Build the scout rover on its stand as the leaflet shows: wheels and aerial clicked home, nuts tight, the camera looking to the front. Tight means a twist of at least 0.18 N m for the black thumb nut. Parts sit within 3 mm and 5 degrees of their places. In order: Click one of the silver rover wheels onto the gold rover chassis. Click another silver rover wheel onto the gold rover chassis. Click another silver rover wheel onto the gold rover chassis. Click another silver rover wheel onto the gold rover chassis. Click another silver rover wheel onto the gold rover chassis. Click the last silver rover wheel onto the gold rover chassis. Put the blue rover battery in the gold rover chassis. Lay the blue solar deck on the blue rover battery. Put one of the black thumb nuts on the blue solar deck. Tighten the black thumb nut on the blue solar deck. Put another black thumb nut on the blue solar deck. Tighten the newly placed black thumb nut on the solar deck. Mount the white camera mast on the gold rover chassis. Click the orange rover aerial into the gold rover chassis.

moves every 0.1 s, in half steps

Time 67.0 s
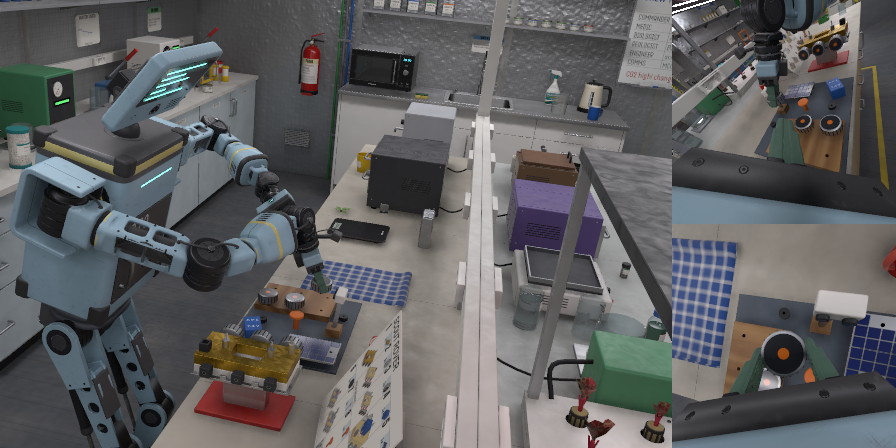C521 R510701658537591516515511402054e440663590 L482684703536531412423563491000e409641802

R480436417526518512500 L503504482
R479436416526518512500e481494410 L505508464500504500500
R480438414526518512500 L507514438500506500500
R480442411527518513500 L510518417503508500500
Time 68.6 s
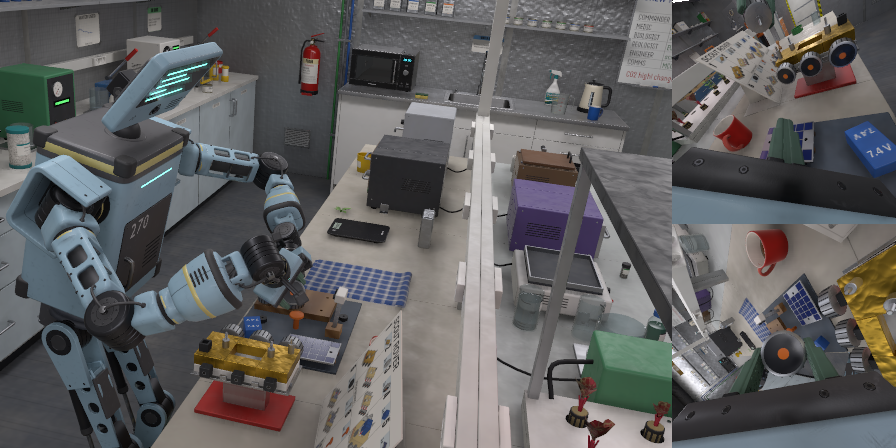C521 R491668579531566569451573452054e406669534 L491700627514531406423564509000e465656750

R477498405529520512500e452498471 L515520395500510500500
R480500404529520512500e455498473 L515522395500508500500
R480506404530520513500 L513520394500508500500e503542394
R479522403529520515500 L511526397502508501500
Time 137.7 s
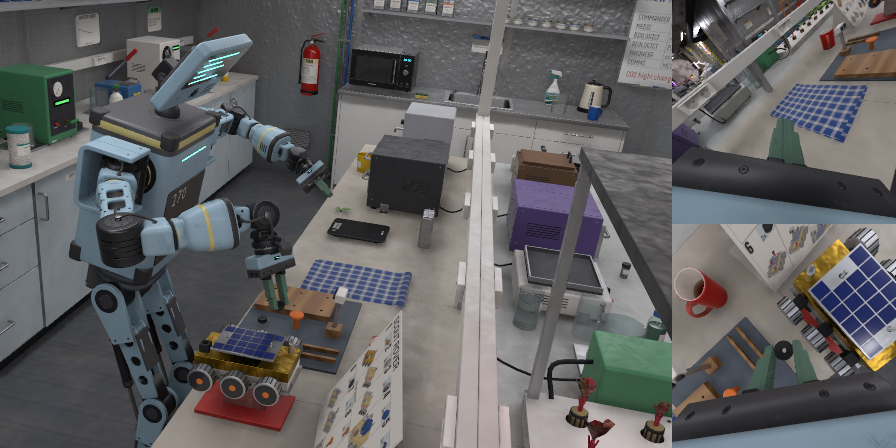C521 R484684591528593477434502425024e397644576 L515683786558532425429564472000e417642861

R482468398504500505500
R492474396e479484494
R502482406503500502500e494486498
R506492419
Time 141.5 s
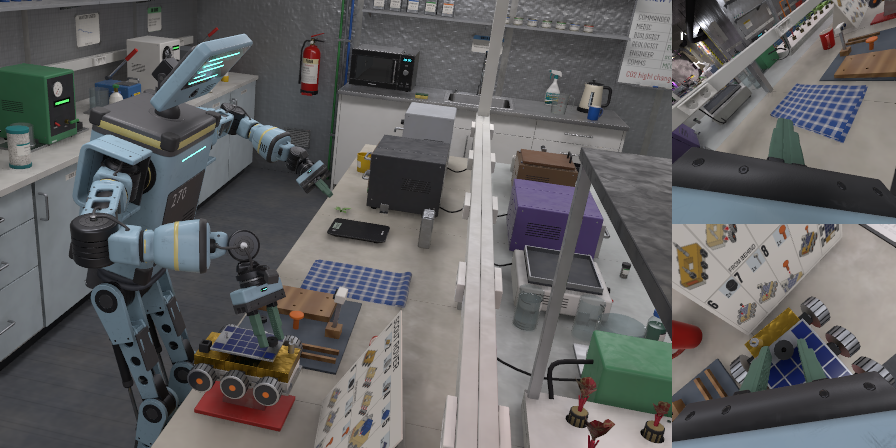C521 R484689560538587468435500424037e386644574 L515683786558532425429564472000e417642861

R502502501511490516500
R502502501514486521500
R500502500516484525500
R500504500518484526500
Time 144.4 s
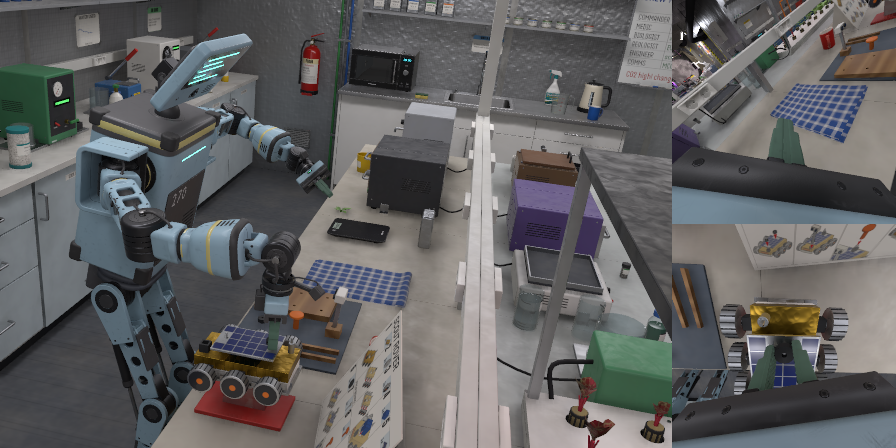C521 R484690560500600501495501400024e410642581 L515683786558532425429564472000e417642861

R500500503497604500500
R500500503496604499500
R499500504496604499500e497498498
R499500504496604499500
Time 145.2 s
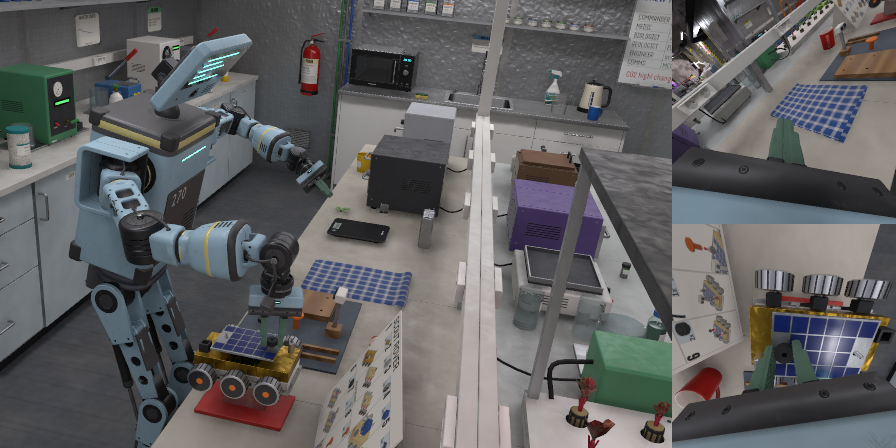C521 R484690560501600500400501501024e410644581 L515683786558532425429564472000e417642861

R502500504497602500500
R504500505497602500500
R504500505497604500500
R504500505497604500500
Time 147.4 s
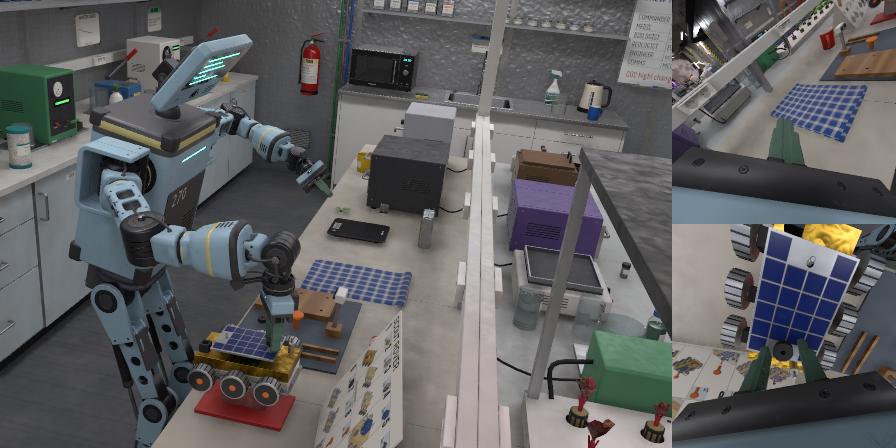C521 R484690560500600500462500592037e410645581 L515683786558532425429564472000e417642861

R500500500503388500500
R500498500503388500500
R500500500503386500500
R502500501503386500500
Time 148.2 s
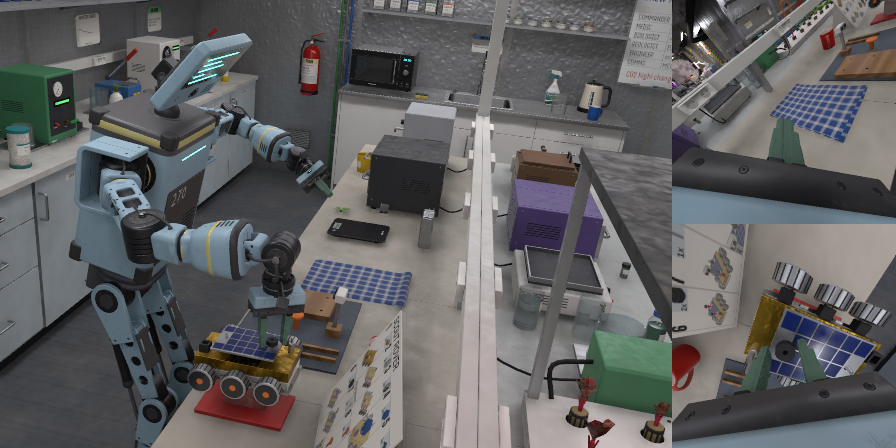C521 R484690560500600501412500452037e410643581 L515683786558532425429564472000e417642861

R501500498503388500500
R500500500503388500500e498492499
R500500500503386500500
R498498499503388500500
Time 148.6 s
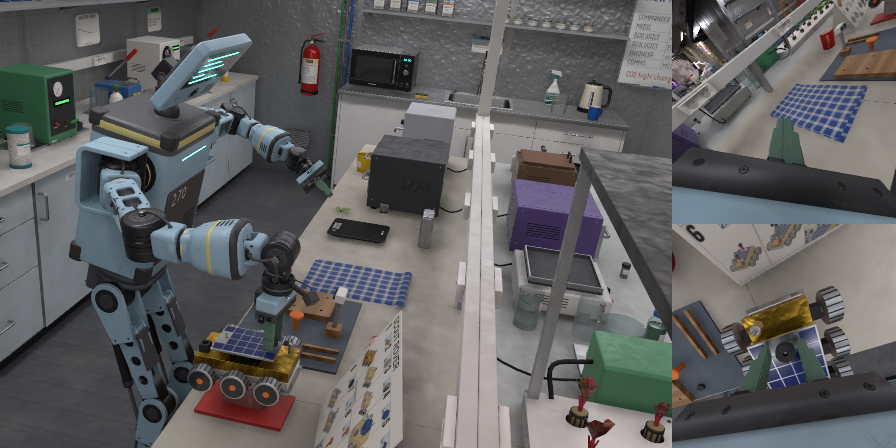C521 R484690560501600500476501403037e410642581 L515683786558532425429564472000e417642861

R500500500502388501500
R500500500502386501500
R500500500504386501500
R500500500504388501500e498494499
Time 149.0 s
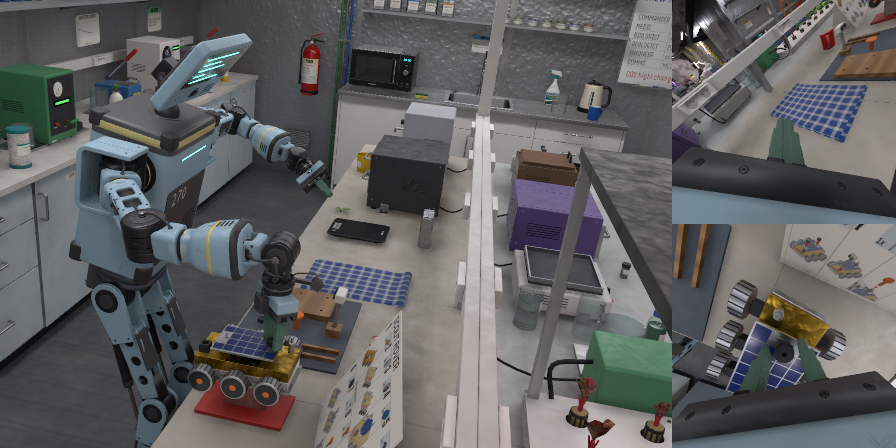C521 R484690560500600501556501417037e410643581 L515683786558532425429564472000e417642861

R500500500503388500500
R500500500503388500500
R500498500503386500500
R500502500502386501500
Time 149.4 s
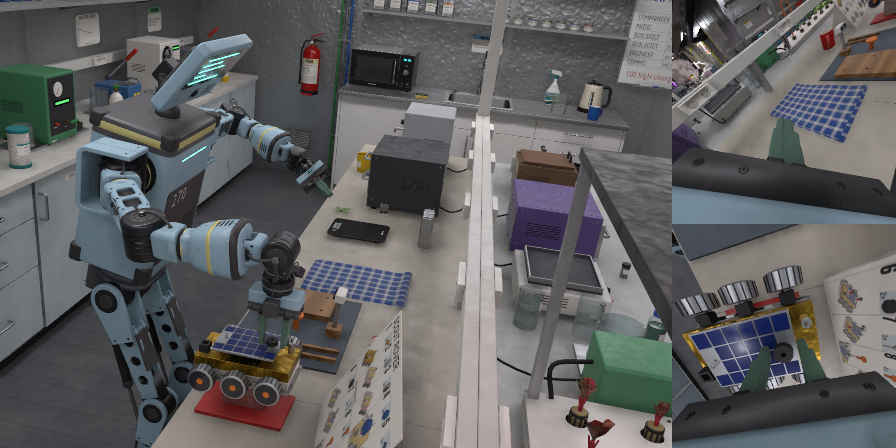C521 R484690560500600501599500486037e410642581 L515683786558532425429564472000e417642861

R500500500502388501500e500494500
R500500500503386500500
R500498500503386500500
R500500500503388500500
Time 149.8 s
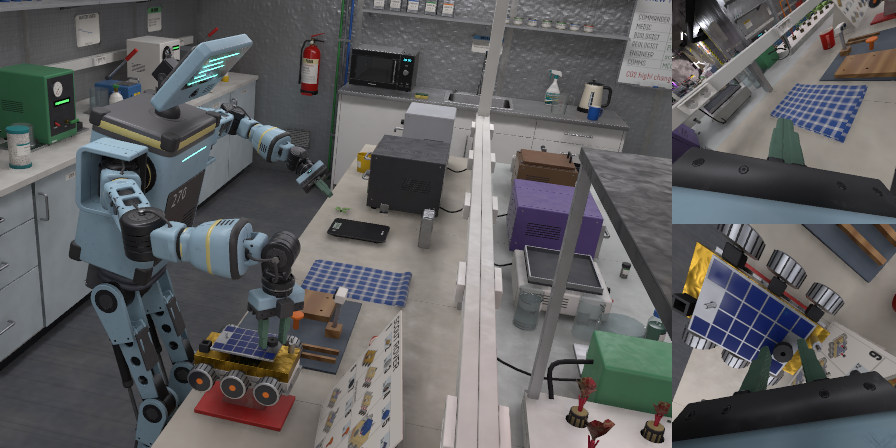C521 R484689560500600500577500564037e410642581 L515683786558532425429564472000e417642861

R500500500503394500500
R500502500502432501500
hold
hold
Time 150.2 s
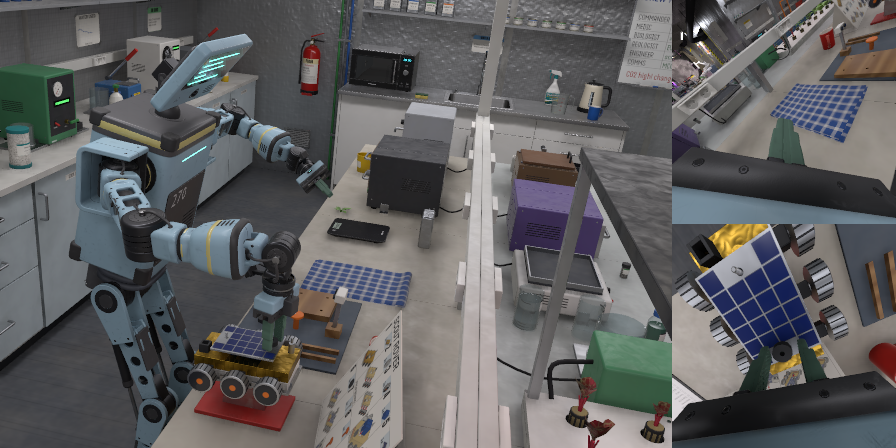C521 R484690560500600500545500589037e410642581 L515683786558532425429564472000e417642861

R500500500500500500482
hold
hold
hold
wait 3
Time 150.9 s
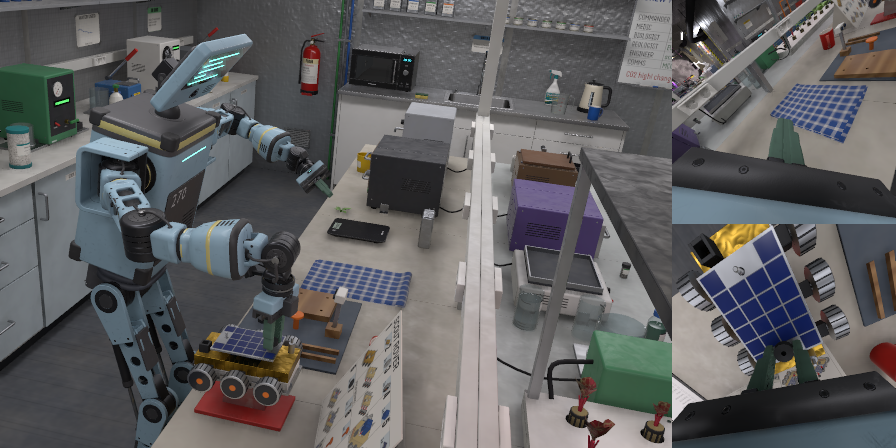C521 R484690560500600500545500589025e410642581 L515683786558532425429564472000e417642861

hold
R500500503500508500493
R500500503500546500504e500494500
R500500503498588499500
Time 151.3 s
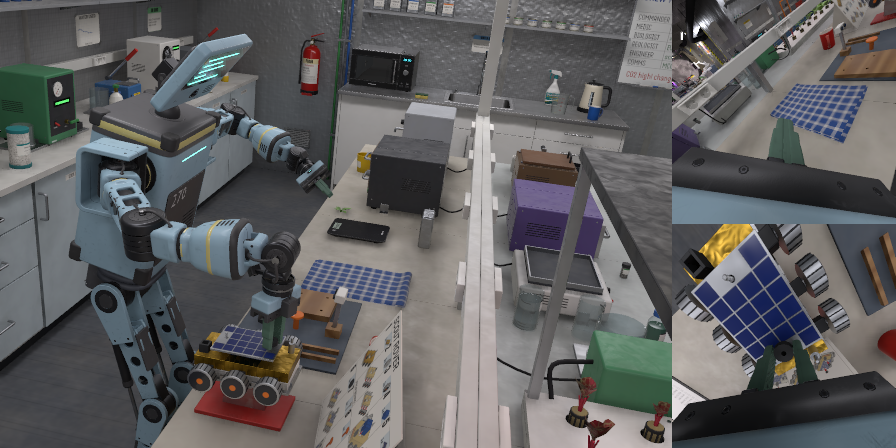C521 R484690560500600500564500577025e410642581 L515683786558532425429564472000e417642861

R500500503498608499500
R502500504497612500500
R502500504497612500500
R502500504496614499500e500496500
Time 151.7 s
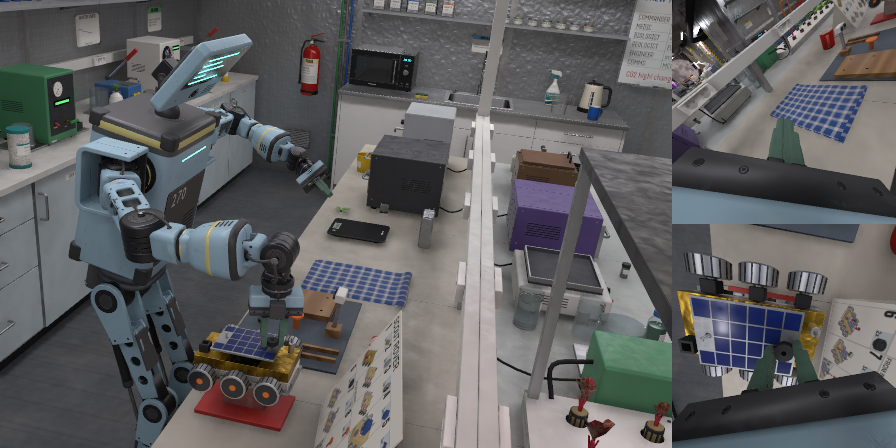C521 R484690560500600501600500506025e410643581 L515683786558532425429564472000e417642861

R502498504497614500500
R502498504497612500500
R502498504497612500500
R503498502497614500500
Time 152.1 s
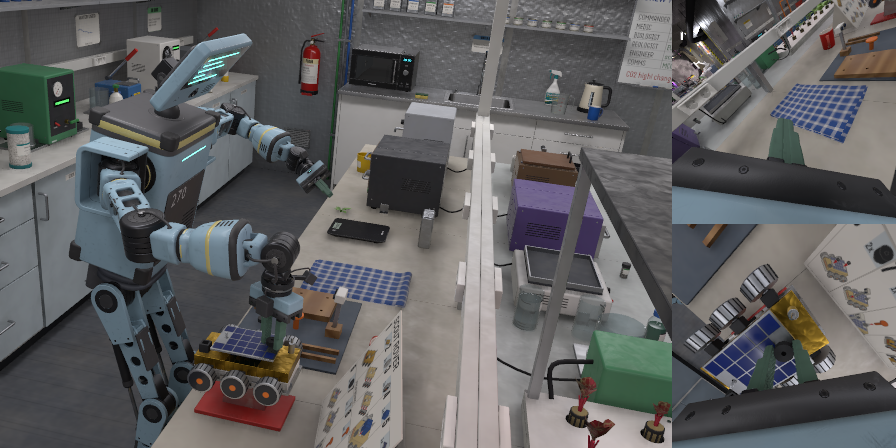C521 R484690560500600500572500430025e410643581 L515683786558532425429564472000e417642861

R503498502497612500500e499496502
R503498502496612499500
R503498502496614499500
R503498502497614498500
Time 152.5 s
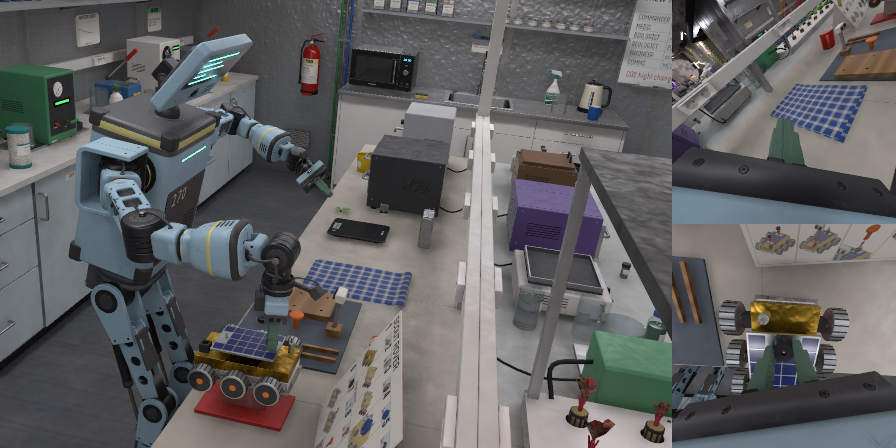C521 R484690560499600501497501400025e410643581 L515683786558532425429564472000e417642861

R503498502497614498500
R503498502496614499500e498498499
R503498502496614499500
R503498502494612501500
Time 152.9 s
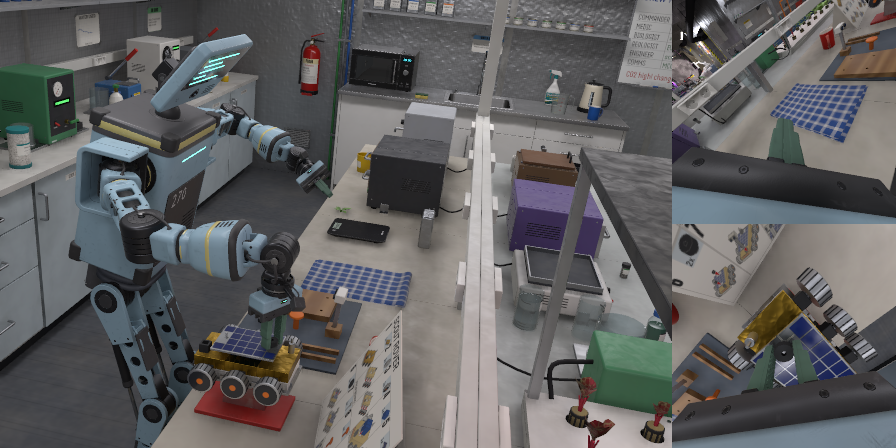C521 R484690560500600501424501435025e410643581 L515683786558532425429564472000e417642861

R503498502494612501500
R503498502496612499500e502498501
R502498501496614499500
R502498501497614500500
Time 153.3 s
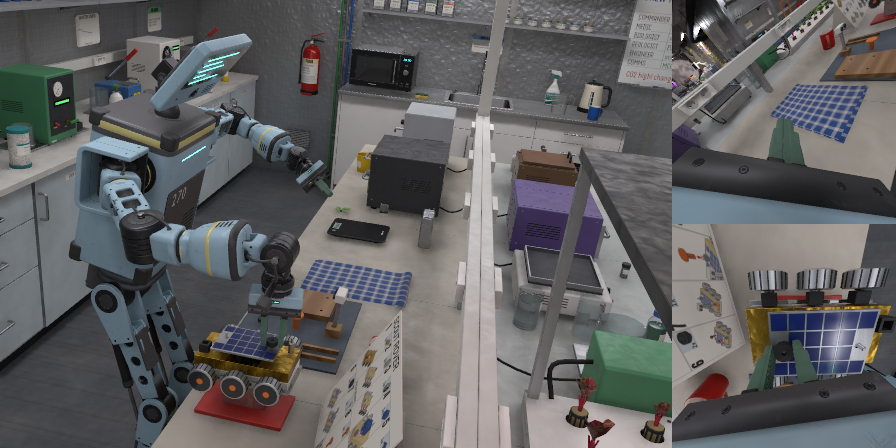C521 R484690560500600500401500512025e410643581 L515683786558532425429564472000e417642861

R502498501497612500500
R502498501497610500500e502498501
R502498501496612499500
R502498501496612499500
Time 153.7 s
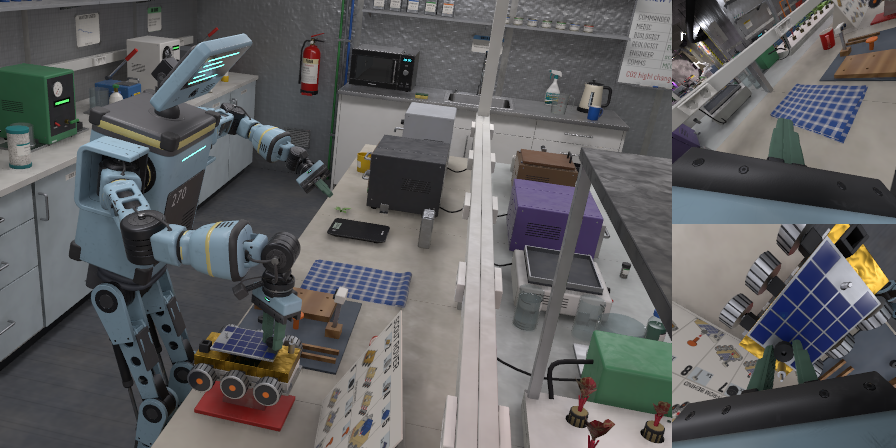C521 R484690560500600500441500581025e410644581 L515683786558532425429564472000e417642861

R502498501496612499500
R502498501496604499500e500498500
R502498501497566500500
hold
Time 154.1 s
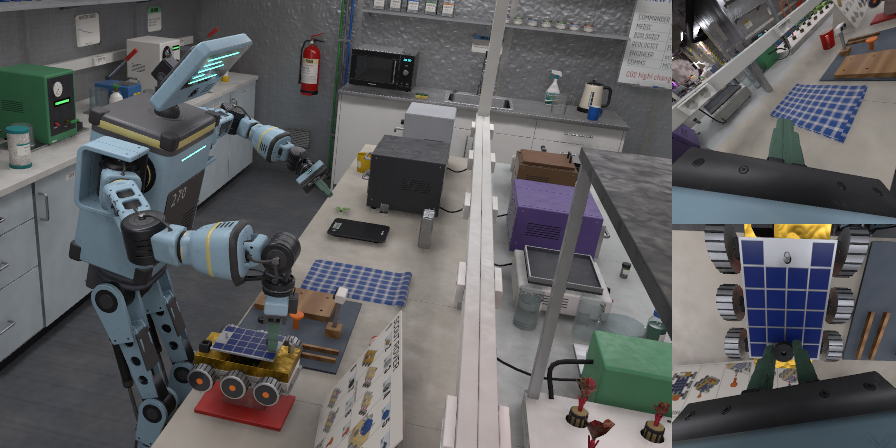C521 R484690560500600501498499600025e410644581 L515683786558532425429564472000e417642861

R500498503498504499500
hold
hold
R500498503500498500512
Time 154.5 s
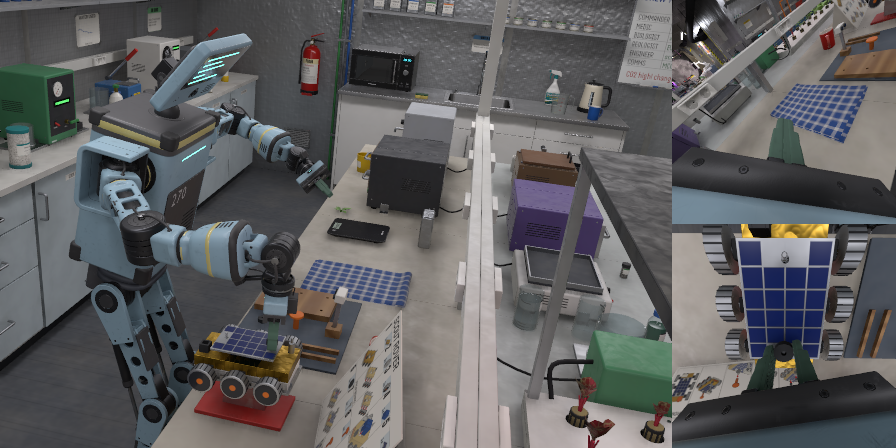C521 R484690560500600500499500600027e410644581 L515683786558532425429564472000e417642861

hold
hold
hold
R500502497500492500500
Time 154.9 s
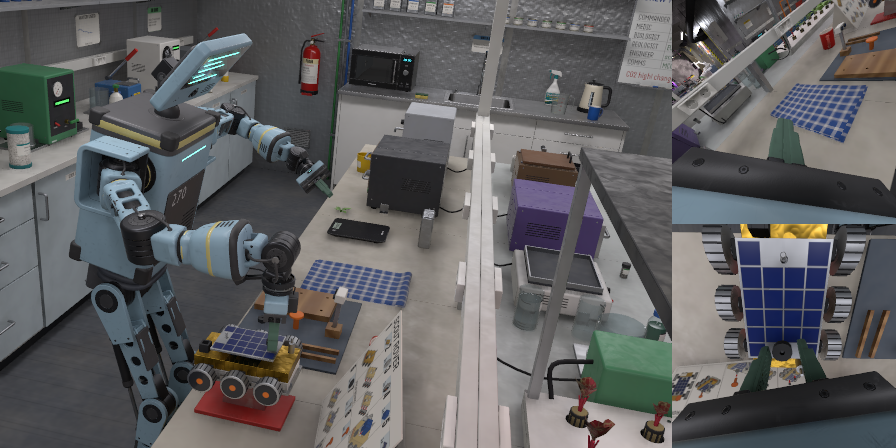C521 R484690560500600500497500600037e410644581 L515683786558532425429564472000e417642861

R500500500500454500500
R500500500502412501500
R500500500503392500500
R500500500504388501500
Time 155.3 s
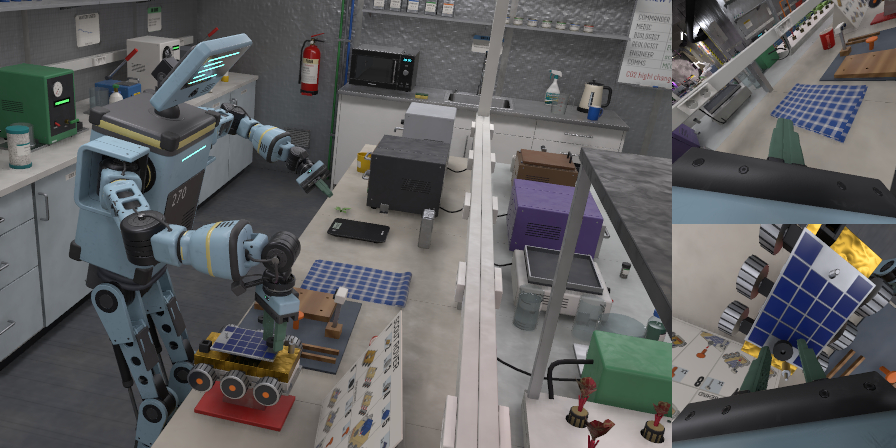C521 R484690560500600500439500579037e410644581 L515683786558532425429564472000e417642861

R500500500504388501500e498492499
R500500500503388500500
R500498500503386500500
R500498500503386500500
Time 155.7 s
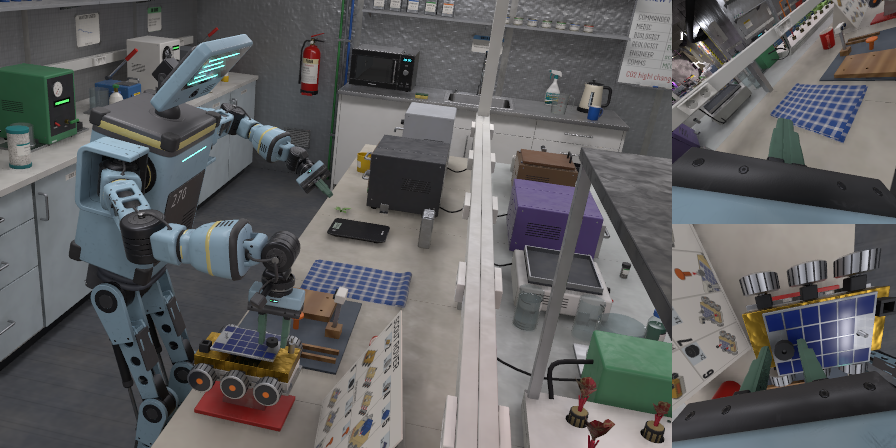C521 R484689560500600500400500507037e410643581 L515683786558532425429564472000e417642861

R500500500502386501500
R500500500502388501500
R500500500504388501500e500492500
R500500500504386501500
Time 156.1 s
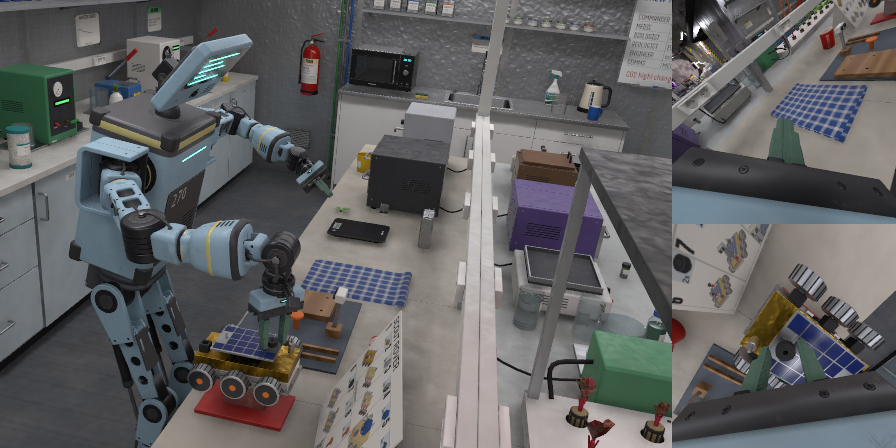C521 R484690560500600500428500431037e410643581 L515683786558532425429564472000e417642861

R501500498503386500500
R500500500503388500500
R500500500502388501500
R500500500502388501500
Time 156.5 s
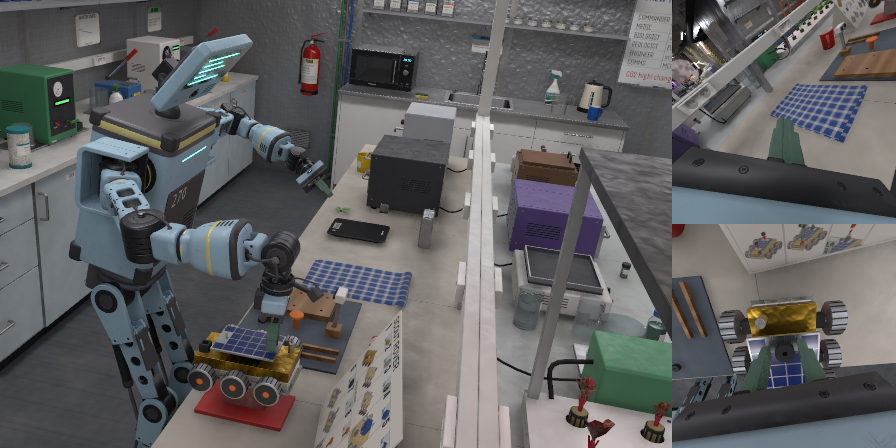C521 R484690560500600500502500400037e410643581 L515683786558532425429564472000e417642861

R500500500504386501500e500492500
R500500500504386501500
R500498500503388500500
R500500500503388500500
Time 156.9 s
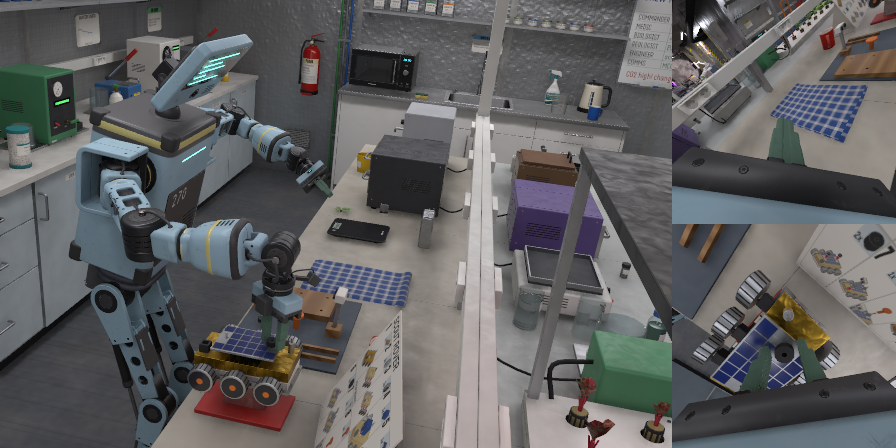C521 R484690560500600500576500435037e410642581 L515683786558532425429564472000e417642861

R498500499502388501500
R500500500502386501500
R502500501503386500500e500494500
R500500500504388501500
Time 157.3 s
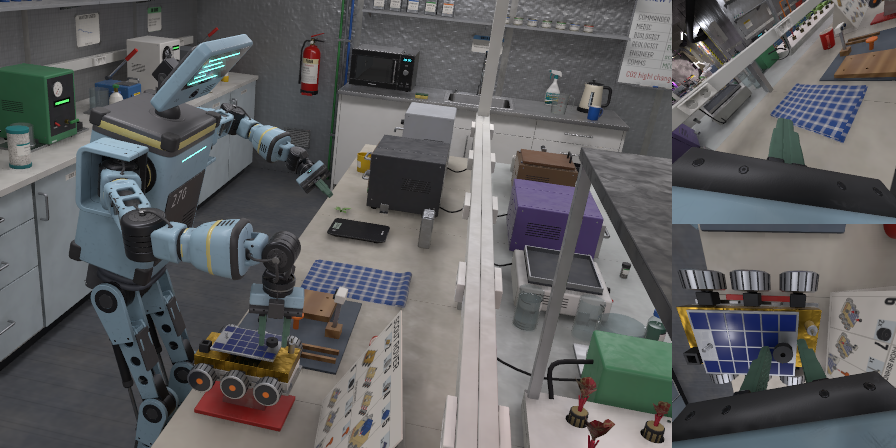C521 R484690560500600500599500513037e410642581 L515683786558532425429564472000e417642861

R498500499503388500500
R500502500503386500500
R500500500503388500500
R500500500502396501500e502494501
